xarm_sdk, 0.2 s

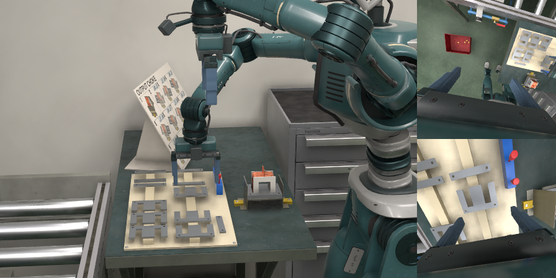R 441 -230 70, -1 -7 -100, -100 -1 1, 104. L 430 234 442, 0 0 -100, 0 -100 0, 110. Base. Camera 515 1585 788, -6 -95 -31, -100 6 -1
right.set_servo_cartesian([440.6, -230.0, 69.5, 179.6, -4.0, -89.5])
right.set_gripper_position(803)
left.set_servo_cartesian([430.2, 234.3, 441.7, 180.0, 0.0, 0.1])
left.set_gripper_position(850)
base.move(0.0, 0.0, 0.0)

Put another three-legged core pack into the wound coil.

right.set_servo_cartesian([454.7, -239.6, 55.6, 179.9, -4.0, -89.5])
left.set_servo_cartesian([430.2, 234.4, 441.8, 180.0, 0.0, 0.1])
base.move(-0.2, -0.1, 0.0)
